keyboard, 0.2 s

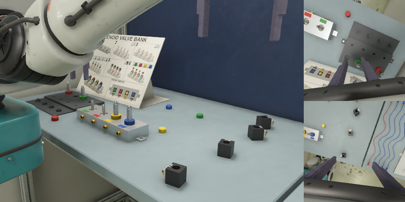R 160 30 566, 0 100 0, 80 0 -61, 128. L -285 234 1140, 0 100 0, -97 0 26, 46. Base. Camera 339, 0 28 96, 100 -1 0

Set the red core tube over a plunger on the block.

L> a26 f3 w40 q11
